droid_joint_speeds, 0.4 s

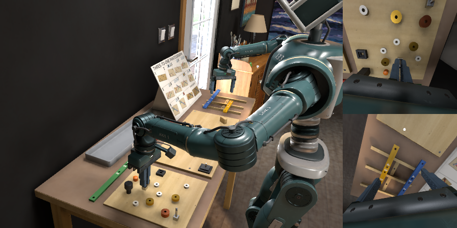R joints 78 80 -89 110 -96 80 -100, 389 -399 104, 1 0 -100, 76 65 0, 110. L joints 58 69 -71 94 78 -80 14, 441 407 49, 1 0 -100, 18 98 0, 5. Torso joints 492. Base. Camera 102 1058 642, 33 -84 -43, -92 -39 4

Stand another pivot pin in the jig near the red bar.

[0.00, 0.00, 0.00, 0.00, 0.00, 0.00, 0.00, 0.00, 0.17, -0.43, -0.04, 0.27, -0.13, -0.29, 1.02, 1.00, 0.001, 0.000, 0.000, 0.000]
